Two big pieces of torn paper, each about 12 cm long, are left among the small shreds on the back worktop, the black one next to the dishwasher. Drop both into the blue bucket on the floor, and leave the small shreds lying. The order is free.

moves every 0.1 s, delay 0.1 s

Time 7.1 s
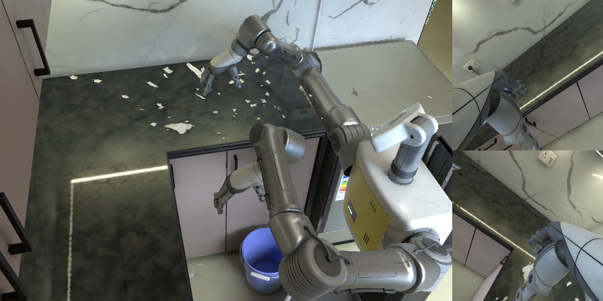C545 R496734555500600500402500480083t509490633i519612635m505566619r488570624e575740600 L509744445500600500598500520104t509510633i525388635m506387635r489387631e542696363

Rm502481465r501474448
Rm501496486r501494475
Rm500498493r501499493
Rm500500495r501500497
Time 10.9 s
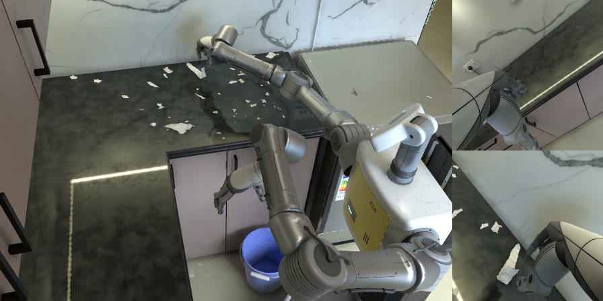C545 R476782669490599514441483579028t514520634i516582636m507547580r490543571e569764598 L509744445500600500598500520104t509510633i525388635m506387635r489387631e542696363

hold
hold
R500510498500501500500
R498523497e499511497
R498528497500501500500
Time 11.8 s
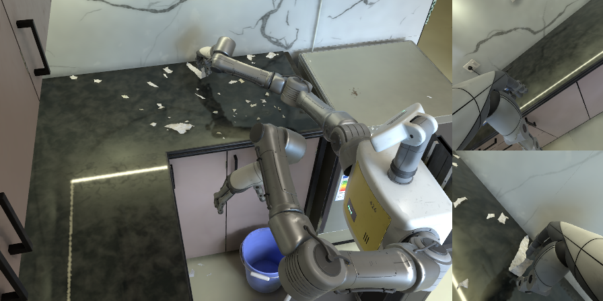C545 R475797668490599514442483580028t514520634i516582636m507547580r490543571e570771597 L509744445500600500598500520104t509510633i525388635m506387635r489387631e542696363

hold
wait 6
Rt501503500i500496500
Rt501505500i500495500
Ri500494500
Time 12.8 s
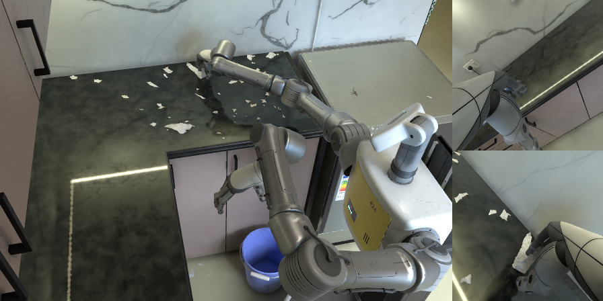C545 R475798668490599514442483580026t514521634i516580636m507547580r490543571e570772597 L509744445500600500598500520104t509510633i525388635m506387635r489387631e542696363

Rt501504500i500494500
Rt501504500i500494500
Ri500494500
Rt501504500i500494500
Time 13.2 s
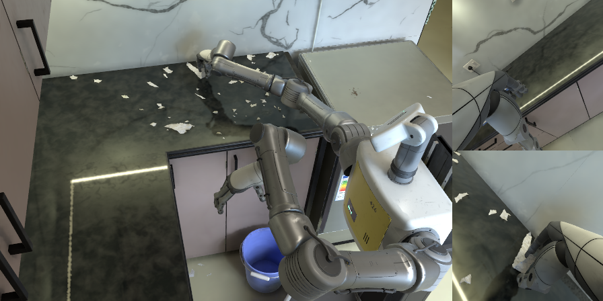C545 R475798668490599514442483580017t515526634i517573636m507547580r490543571e570772597 L509744445500600500598500520104t509510633i525388635m506387635r489387631e542696363

Rt501504500i500494500
Ri500494500
Rt500504500i500494500
Rt501504500i501494500
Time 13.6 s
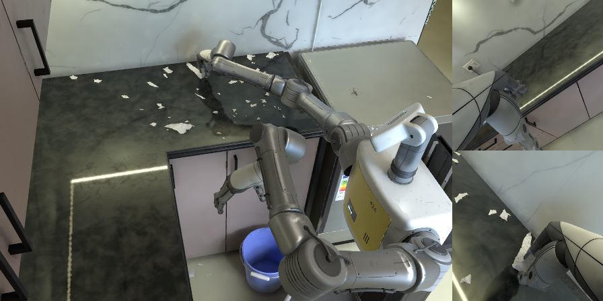C545 R475798668490599514442483580010t515531634i517566636m507547580r490543571e570772597 L509744445500600500598500520104t509510633i525388635m506387635r489387631e542696363

Rt501504500i501493500
Rt501504500i501493499
Rt501504500i501493499
Rt500504500
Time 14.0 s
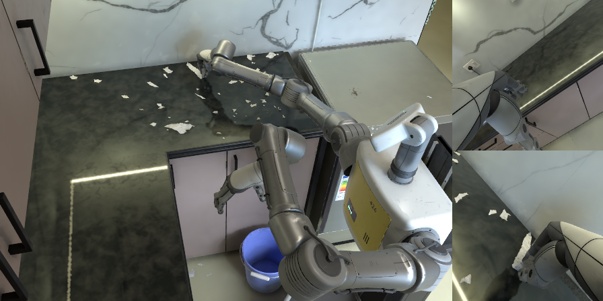C545 R475798668490599514442483580001t516535634i518558636m507547580r490543571e570772597 L509744445500600500598500520104t509510633i525388635m506387635r489387631e542696363

Rt500504500i500496499
Rt500504500i500497499
Rt501504500
Rt501505500
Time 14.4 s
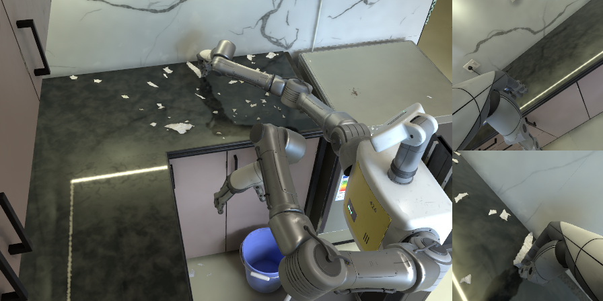C545 R475798668490599514442483580000t517539634i518554635m507547580r490543571e570772597 L509744445500600500598500520104t509510633i525388635m506387635r489387631e542696363

Rt501505500
Rt501506500
Rt501507499
Rt501508499i500501500
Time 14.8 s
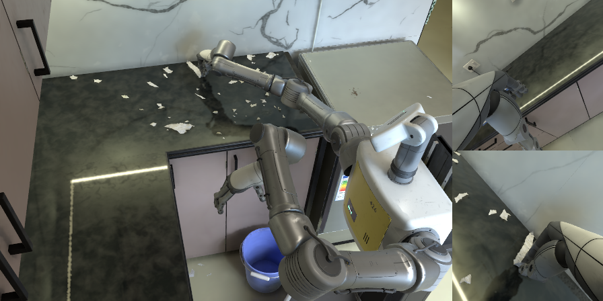C545 R475798668490599514442483580000t517541635i518556636m507547580r490543571e570772597 L509744445500600500598500520104t509510633i525388635m506387635r489387631e542696363

Rt501511497i501493498
Rt503527489i504475489m500500497r500501498
Rt506541477i509460476r500500497
Rt507547472i510455471m500500496r500500497
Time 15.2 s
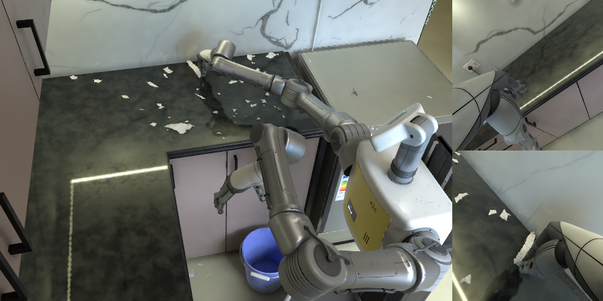C545 R475798668490599514442483580000t517544635i518557636m507547579r490544570e570772597 L509744445500600500598500520104t509510633i525388635m506387635r489387631e542696363

Rt507546472m500500497r500500497
Rt507546472m500500497r500500497
Rt507546472m500500497r500500497
Rt507546472m500500497r500500497
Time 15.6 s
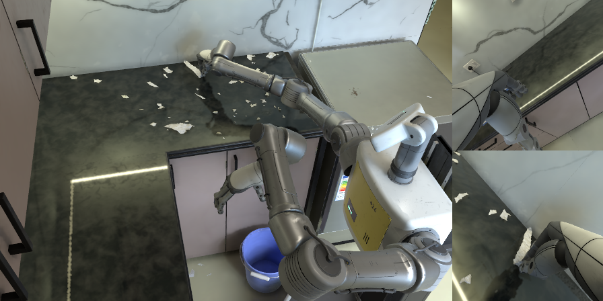C545 R475798668490599514442483580000t517544635i518557636m507547575r490544566e570772597 L509744445500600500598500520104t509510633i525388635m506387635r489387631e542696363

Rt507546472m500500497r500501497
R502496499t507546472m500500497r500501497 L501497499
R502490499t507546472m500500497r500501497e498492500 L501491499e499493502
R502483499t507546472m500500497e498484499 L502484499e499485502
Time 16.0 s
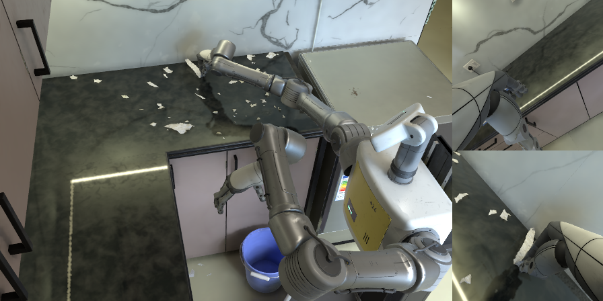C545 R475798668490599514442483580000t517544635i518557636m507547571r490544563e571770597 L509743445500600500598500520104t509510633i525388635m506387635r489387631e542695363

R501476499t507546472m500501498r499501498e497479499 L502478499e499480502
R501474499t507546472m500501498r499502499e496478499 L502475499e499480502
R501475499t507546472e497479499 L501476499e499480502
R502477499t507546472e497480499 L501479499e499480502
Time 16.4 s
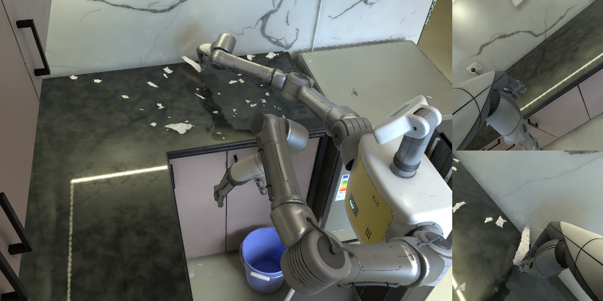C545 R475788668490599514442483580000t517544635i518557636m507548568r489546560e570761597 L510733445500600500598500520104t509510633i525388635m506387635r489387631e542685363

R502479499t507546472e498480499 L501479499e499480502
R502479499t507546472e497480499 L502479499e499481502
R501479499t507546472e497480499 L502479499e499481502
R501479499t507546472e497481499 L501481499e498482502
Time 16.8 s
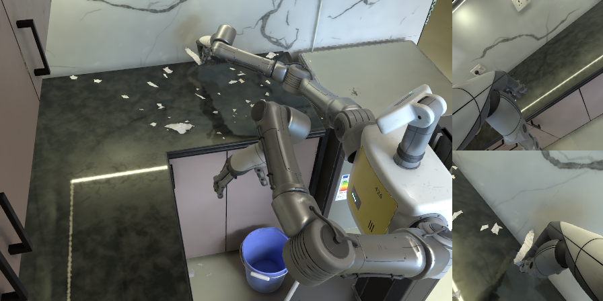C545 R475779668490599514442483580000t517544635i518557636m507548568r489547560e570752597 L510724445500600500598500520104t509510633i525388635m506387635r489387631e542676363

R501480499t507546472e497482499 L501481499e498482502
R502480499t507546472e497482499 L501481499e498482502
R502480499t507546472e497481499 L502480499e498481502
R502480498t507546472e497481499 L502481499e498481502
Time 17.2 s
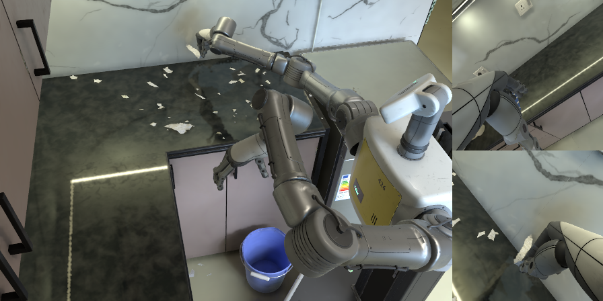C545 R475771668490599514442483580000t517544635i518557636m507548568r489547560e570744597 L509716445500600500598500520104t509510633i525388635m506387635r489387631e542668363

R502484498t507546472e497483498 L502485499e497483502
R501491499t507546472e497490498 L501492499
Rt507546472
Rt507546472
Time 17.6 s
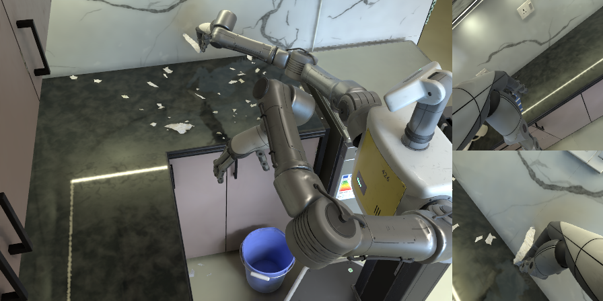C545 R475766668490599514442483580000t517544635i518557636m507548568r489547560e571739597 L509711444500600500598500520104t509510633i525388635m506387635r489387631e542664363

Rt507546472
Rt507546472
Rt507546472
Rt507546472 L502499499
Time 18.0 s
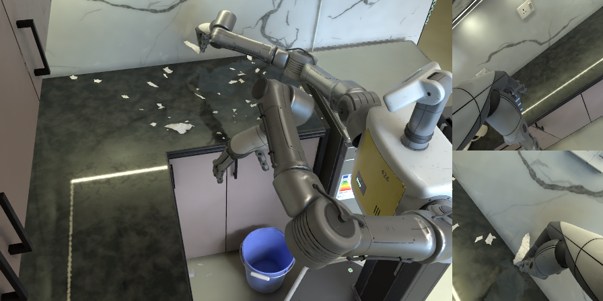C545 R475766668490599514442483580000t517544635i518557636m507548568r489547560e571739597 L509711445500600500598500520104t509510633i525388635m506387635r489387631e542664363

Rt507546472
R501498498501501501500t507546472
R491499486505502505500t507546472
R479500469509502510500t507546472
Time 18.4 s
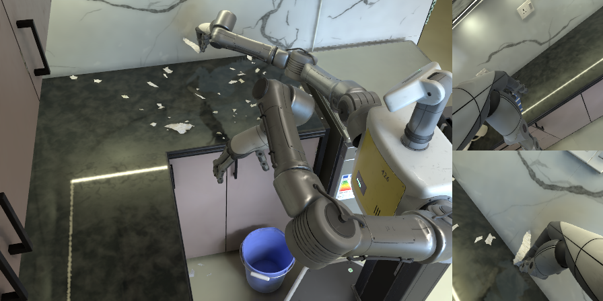C545 R475766667489598515443481580000t517544635i518557636m507548567r489547560e571741596 L509711445500600500598500520104t509510633i525388635m506387635r489387631e542664363

R469502455511504513500t507546472
R463502448512505515500t507546472
R460502444511505515500t507546472
R461502443509505514500t507546472
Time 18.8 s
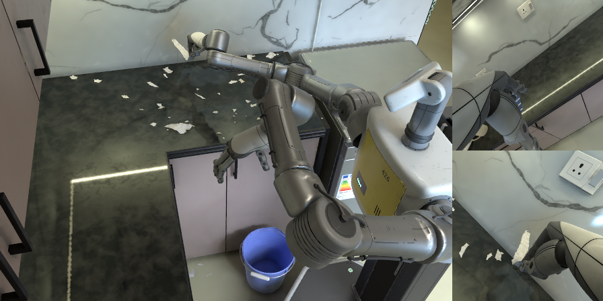C545 R460766649472590532454458578000t517544635i518557636m507548567r489547560e568757589 L509711445500600500598500520104t509510633i525388635m506387635r489387631e542664363

R464501441507506513500t507546472
R467501440506506512500t507546472e469525467
R469500438504505511500t507546472e469520467
R472500437502505510500t507546472e469517465
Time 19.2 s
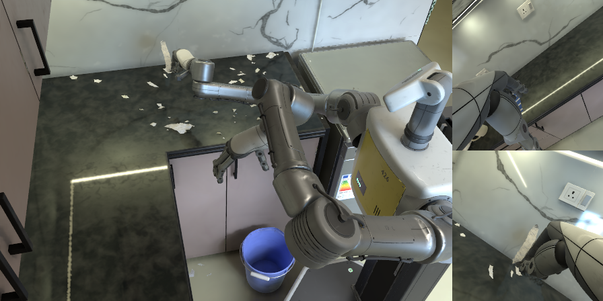C545 R444767625460580544470443576000t517545635i518557636m507548567r489547560e555768576 L509711445500600500598500520104t509510633i525388635m506387635r489387631e542663363

R477500436501505508500t507546472e470516464
R482500435501504507500t507546472e473515464
R489501434500503507500t507546472e478515464
R496502434499503506500t507546472e483515464
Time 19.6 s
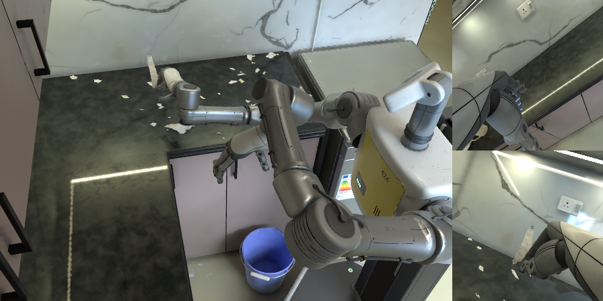C545 R434767597453574548482439577000t517545635i518557636m507548567r489547560e545775561 L509711445500600500598500520104t509510633i525388635m506387635r489387631e542663363

R504503434499503505500t507546472e489516466
R513506434498502504500t507546472e495518468
R521509437498501503500t507546472e502521471
R529512441498501503500t507545472e508523473
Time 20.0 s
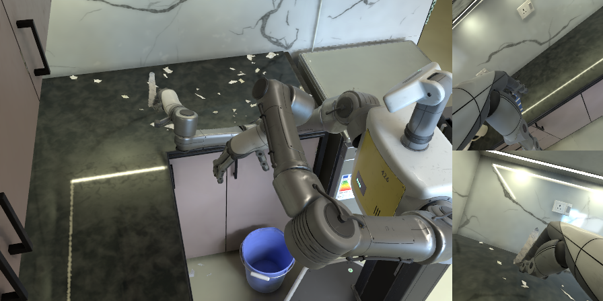C545 R436769568450571549490439579000t518545635i518557636m507548567r489547560e543783547 L509711445500600500598500520104t509510633i525388635m506387635r489387631e542663363

R535516446498501502500t507545472e515524476
R540520449498500501500t507546472e521524478
R544524454499499501500t507546472e528526478
R546528459t507545472e536532471
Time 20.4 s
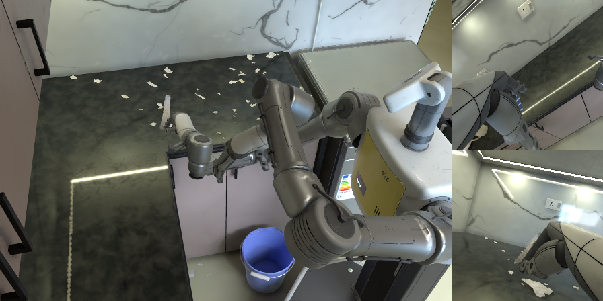C545 R451777545447571547492441580000t518545635i518557636m507548567r489547560e552794538 L509711445500600500598500520104t509510633i525388635m506387635r489387631e542663363

R547533463499499500500t507545472e545535462
R547536467499498499500t507545472e550530469
R547540472500497499500t507545472e551521484
R546544475501497499500t507545472e550516494
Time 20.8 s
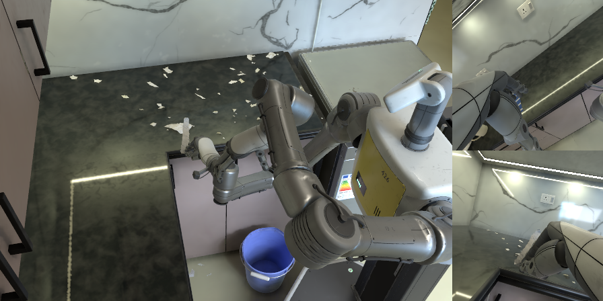C545 R471791529445571545490442581000t518545635i518557636m507548567r489547560e573807526 L509711444500600500598500520104t509510633i525388635m506387635r489387631e542663363

R544548479501497498500t507545472e549512498
R543551482501496498500t507546472e549508501
R540553485501495497500t507546472e546505504
R539555488501495497500t507545472e542502505
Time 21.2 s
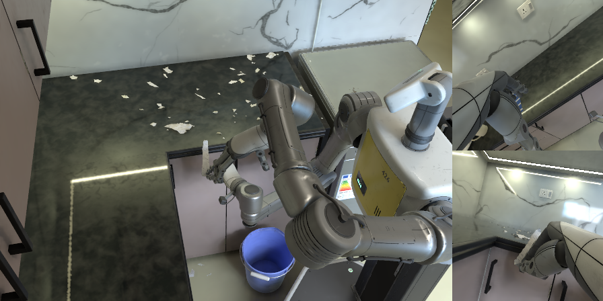C545 R489812520444571543485440579000t518545635i518557636m507548567r489547560e594811526 L509711445500600500598500520104t509510633i525388635m506387635r489387631e542663363

R537556491502496497500t507545472e538500505
R535557493502495496500t507545472e533499505
R533558495501495496500t507546472e528498505
R532558497501495496500t507546472e522497504
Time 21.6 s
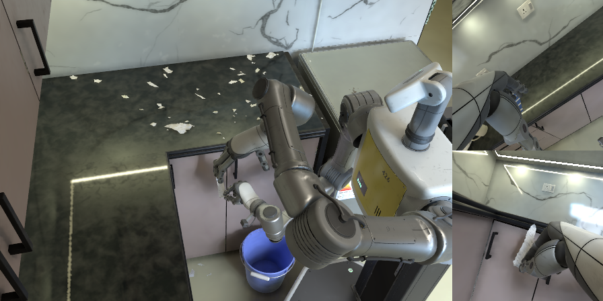C545 R505837516444572541477439576000t518545635i518557636m507548567r489547560e609810529 L509711444500600500598500520104t509510633i525388635m506387635r489387631e542664363

R532558499501496495500t507545472e518497503
R531558501500496494500t507545472
R530559503499496493500t507545472
R530558504499497493500t507545472
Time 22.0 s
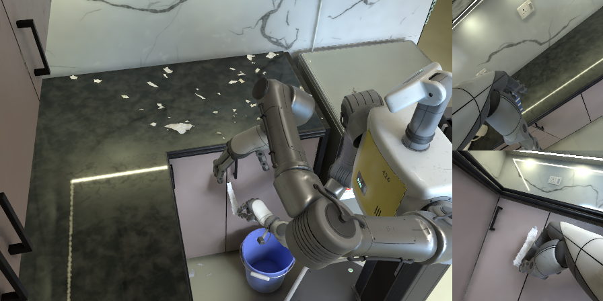C545 R518863516446575539468440573000t518545635i518557636m507548567r489547560e616809529 L509711444500600500598500520104t509510633i525388635m506387635r489387631e542663363

R530557505498497492500t507545472
R530557506497498491500t507545472e498501499
R531557508495499491500t507545472e495501498
R530556509494500490500t507545472e496502493
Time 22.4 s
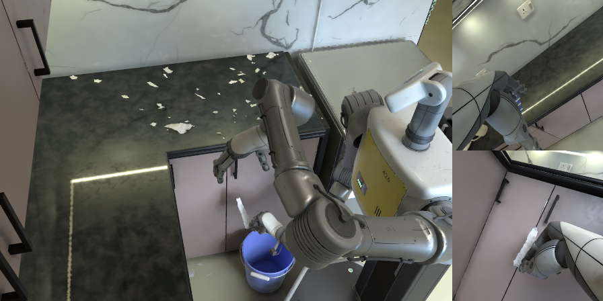C545 R531889518454582535459446573000t518545635i518557636m507548567r489547560e616810527 L509711444500600500598500520104t509510633i525388635m506387635r489387631e542663363

R530554509492502488500t507545472e497502490
R531554510491503487500t507545472
R531551511490505487500t507545472
R528546510489506487500t507545472
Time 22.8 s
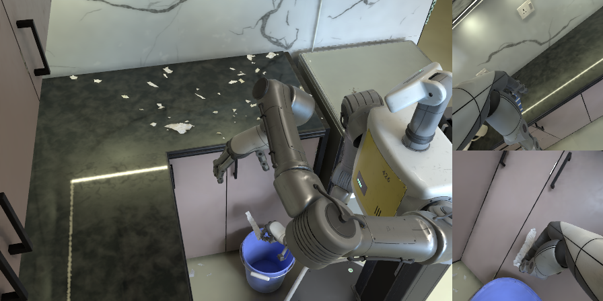C545 R545914522469591526454461580000t518545635i518557636m507548567r489547560e613811522 L509711444500600500598500520104t509510633i525388635m506387635r489387631e542663363

R523537509489506488500t507545472
R519529507490505489500t507545472
R512517504494503493500t507545472
R504506501t507545473
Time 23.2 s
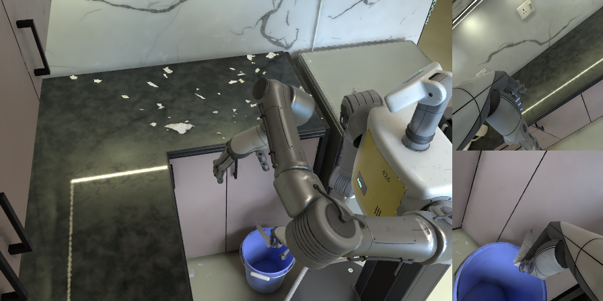C545 R555930525485598514456481588000t518545635i518558636m507548567r489547560e611811519 L509711444500600500598500520104t509510633i525388635m506387635r489387631e542663363

Rt507545473
Rt507545472
Rt507545472
Rt507545472
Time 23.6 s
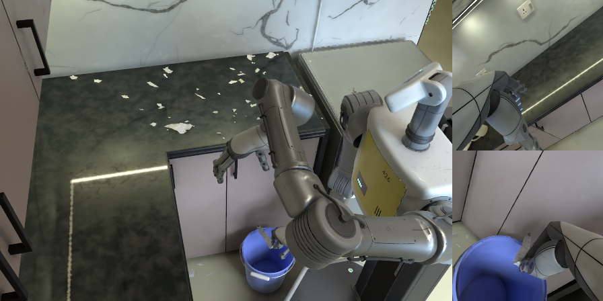C545 R555930525486598513456482588000t518545635i518558636m507548567r489547560e610811519 L509711444500600500598500520104t509510633i525388635m506387635r489387631e542663363

Rt507545472
R499500501t507545472
Rt507545472
Rt507545472
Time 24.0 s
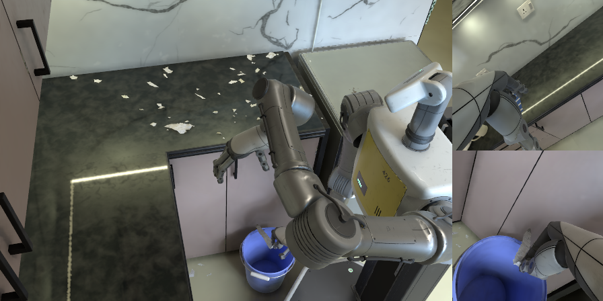C545 R555930526486598513456482588000t518545635i518558636m507548567r489547560e610812519 L509711444500600500598500520104t509510633i525388635m506387635r489387631e542663363

Rt507545472
Rt507545472
Rt507545472
Rt507545472
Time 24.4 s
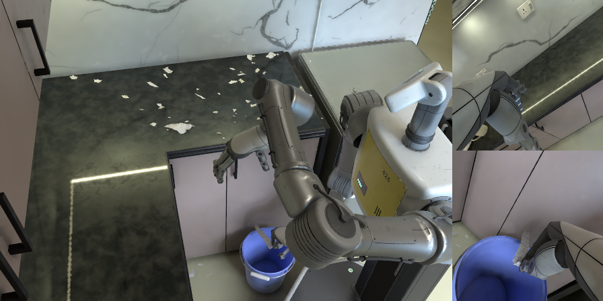C545 R555930526486598513456482588000t518545635i518558636m507548567r489547560e610812519 L509711444500600500598500520104t509510633i525388635m506387635r489387631e542663363

Rt507545472
Rt507545472
Rt507545472
Rt507545472
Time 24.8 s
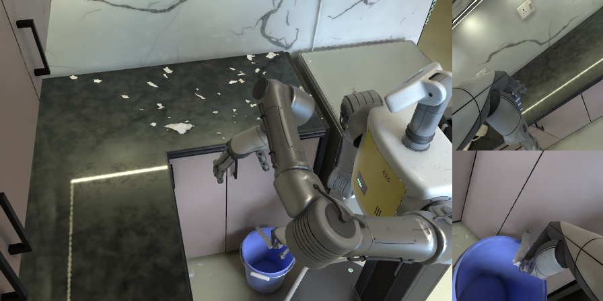C545 R555930526486598513456482588000t518545635i518558636m507548567r489547560e610812519 L509711444500600500598500520104t509510633i525388635m506387635r489387631e542663363

Rt507545472
Rt507545472
Rt507545472
Rt507545472
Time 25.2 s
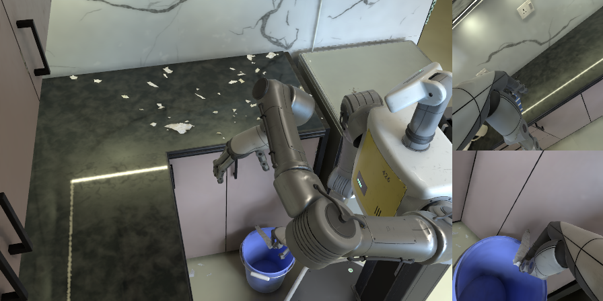C545 R555930526486598513456482588000t518545635i518558636m507548567r489547560e610812519 L509711444500600500598500520104t509510633i525388635m506387635r489387631e542663363

Rt507545472
Rt507545472
Rt507545472
Rt507545472
Rt507545472
